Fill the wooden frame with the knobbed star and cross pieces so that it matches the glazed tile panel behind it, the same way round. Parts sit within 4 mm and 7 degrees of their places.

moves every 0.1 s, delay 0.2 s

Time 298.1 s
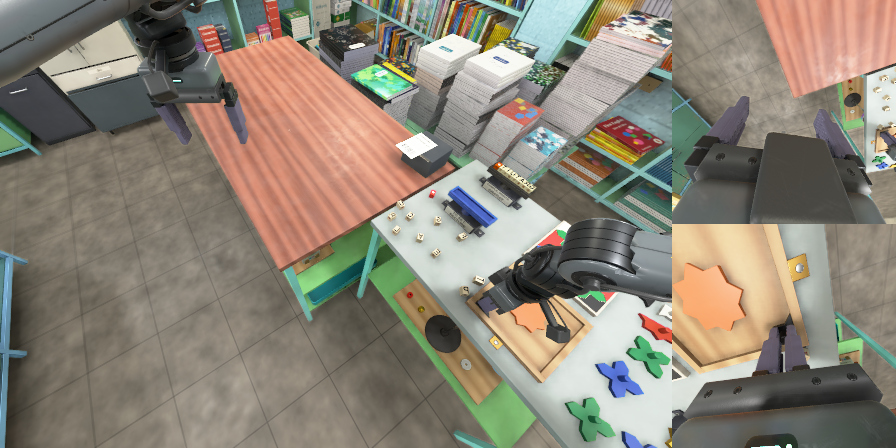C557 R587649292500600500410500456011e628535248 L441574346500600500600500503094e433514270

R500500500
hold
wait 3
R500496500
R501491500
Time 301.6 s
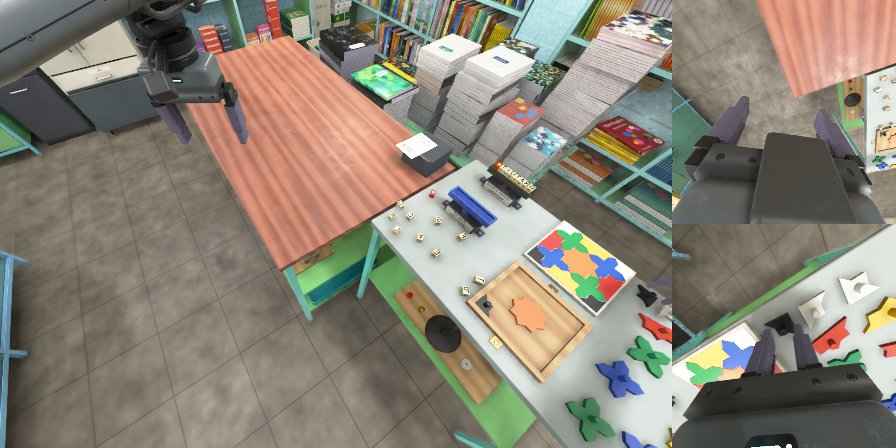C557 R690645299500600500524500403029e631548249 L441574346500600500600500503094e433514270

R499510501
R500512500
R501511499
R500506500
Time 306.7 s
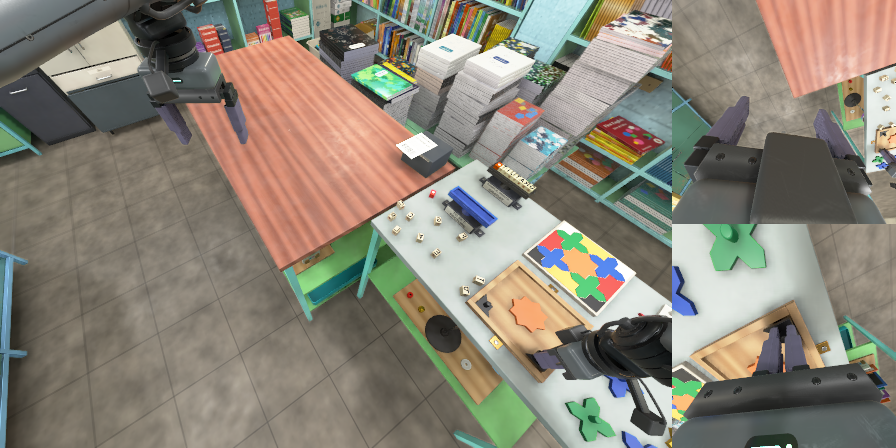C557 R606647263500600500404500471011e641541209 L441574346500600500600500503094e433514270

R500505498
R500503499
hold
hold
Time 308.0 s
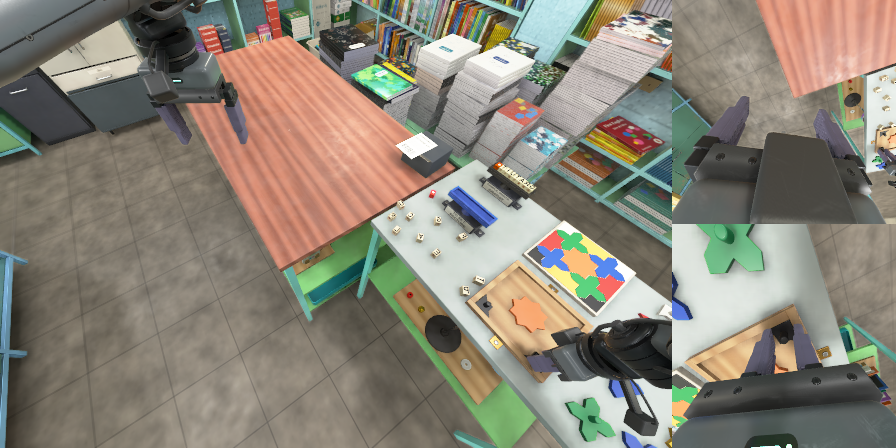C557 R606649262500600500404500471029e641542209 L441574346500600500600500503094e433514270

R501491500
R504488501500497499500
R509487501500493500500
R521490502500488500500
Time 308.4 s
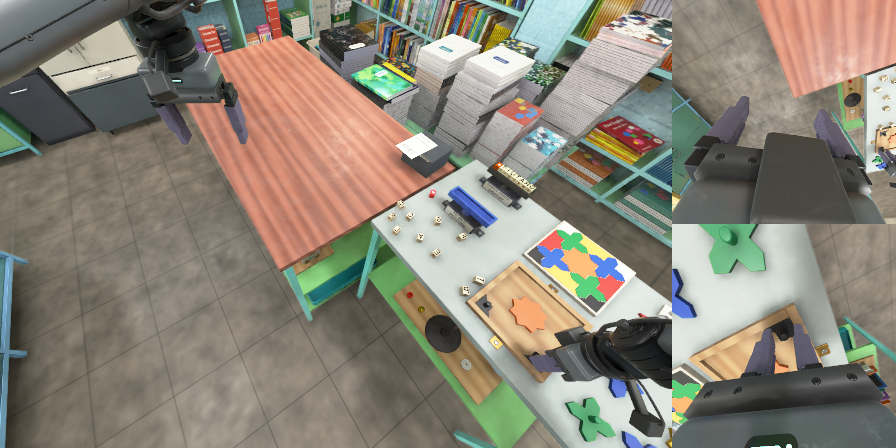C557 R607646263500600500405500469029e640540208 L441574346500600500600500503094e433514270

R533495504500485500500
R541499505500483500500
R547500506501483500500
R549500506500483500500e496490500
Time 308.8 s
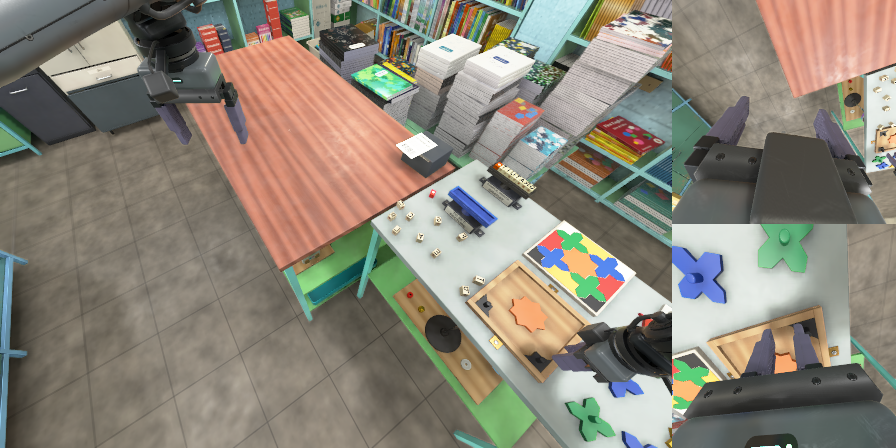C557 R617643264500600500412500452029e638535205 L441574346500600500600500503094e433514270

R549500505500482500500
R549500506500482500500
R549500506500483499500
R549500505500483499500
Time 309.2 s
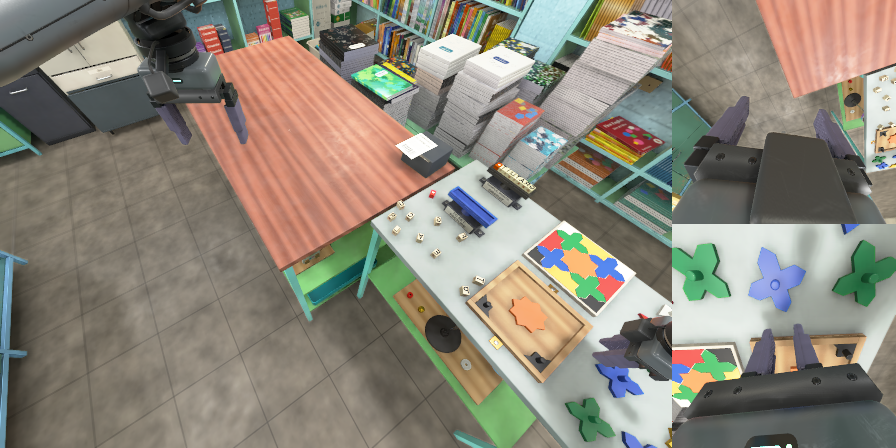C557 R642643267499600500431499428029e637532206 L441574346500600500600500503094e433514270

R549500506501482500500
R549500506501482500500
R549500506500483499500
R549500506500483499500
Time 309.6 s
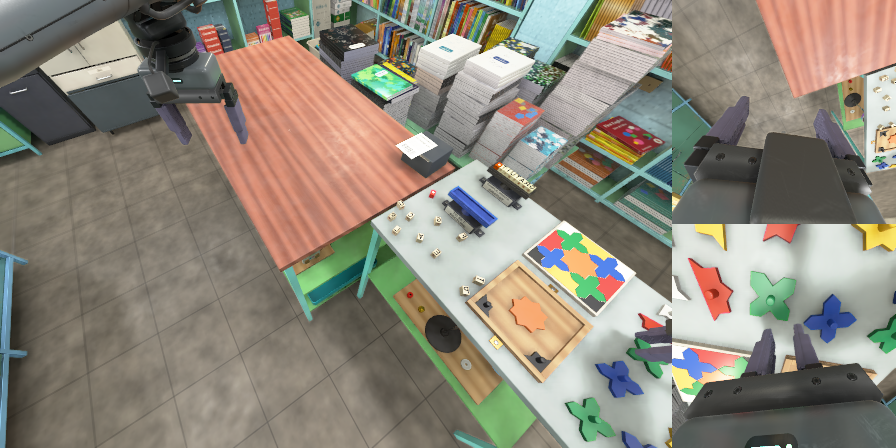C557 R662643270499600500449500414029e637533209 L441574346500600500600500503094e433514270

R549500506500483499500e501509526
R549500505500483499500
R548500506500483499500
R545500506500483499500
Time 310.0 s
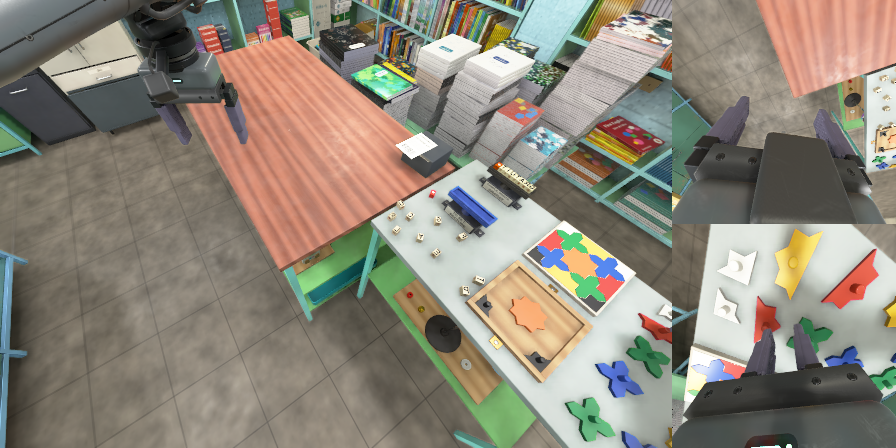C557 R686643273500600500477500403029e638539223 L441574346500600500600500503094e433514270

R540500505500484499500
R529501503500486500500
R518504502500489500500
R509506502501493499500
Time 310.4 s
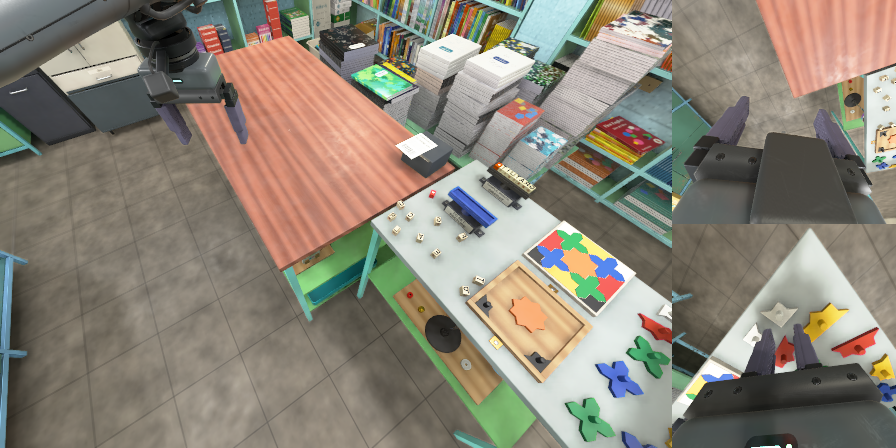C557 R702643275500600500499500400029e638545234 L441574346500600500600500503094e433514270

R503506501
hold
R500501500
hold
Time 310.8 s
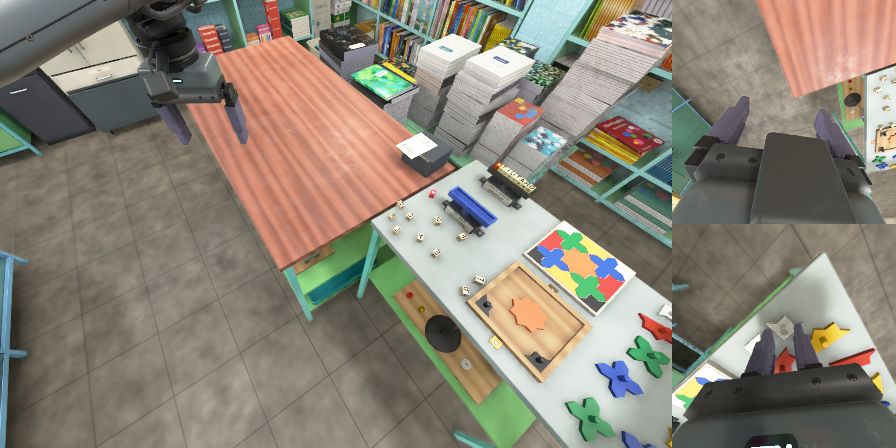C557 R705645276500600500508500400029e637550238 L441574346500600500600500503094e433514270

hold
R499505500
R499510500
R500512499
R501511499
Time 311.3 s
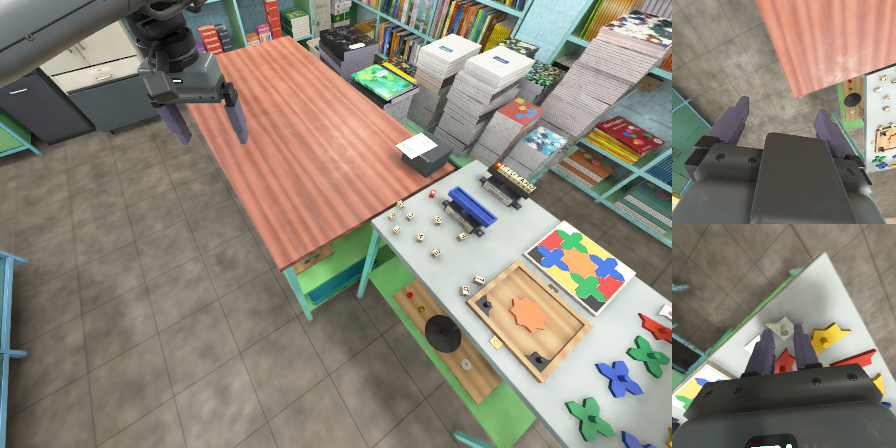C557 R705646276500600500507500400029e638550238 L441574346500600500600500503094e433514270

R500506500
hold
hold
R501500500500500500472
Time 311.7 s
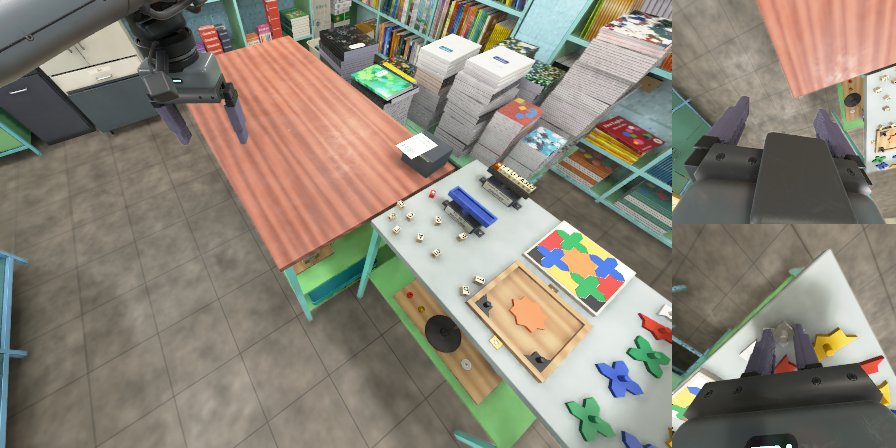C557 R705651275500600500507500400029e638553238 L441574346500600500600500503094e433514270

hold
R500500500
hold
hold
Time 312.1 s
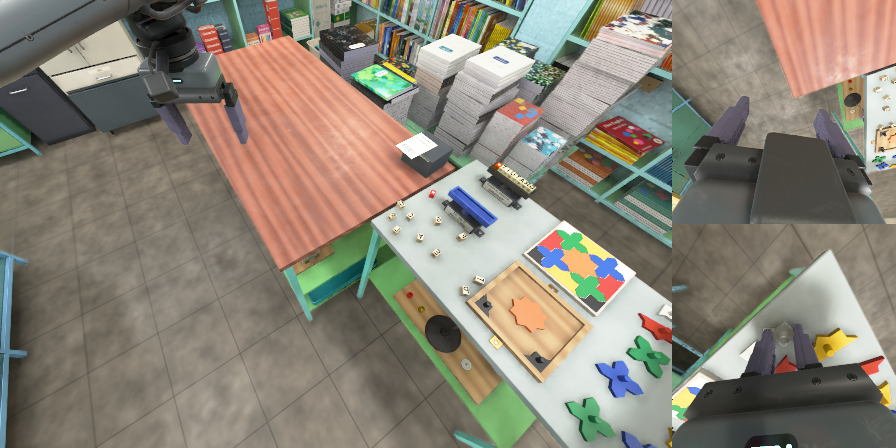C557 R705651275500600500507500400029e638553238 L441574346500600500600500503094e433514270

hold
hold
hold
R500495500
R500489500
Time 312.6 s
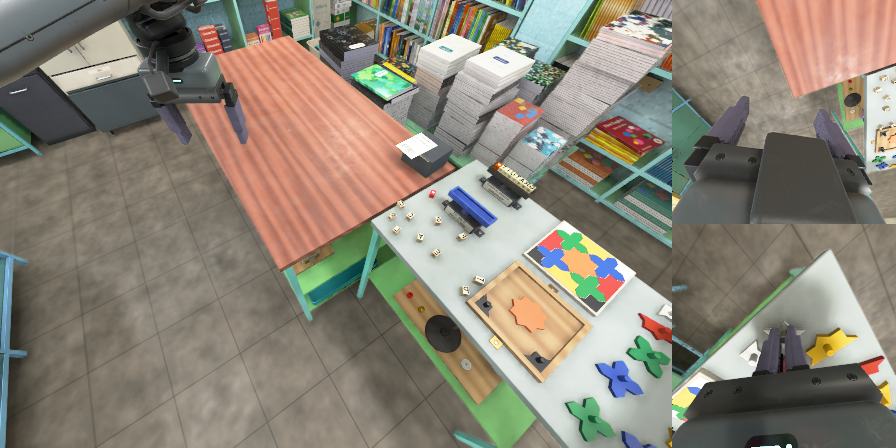C557 R705651275500600500507500400010e638553238 L441574346500600500600500503094e433514270

R498483501500502500500
R495481502500505500500
R488482505500510500500
R480486508499515501500
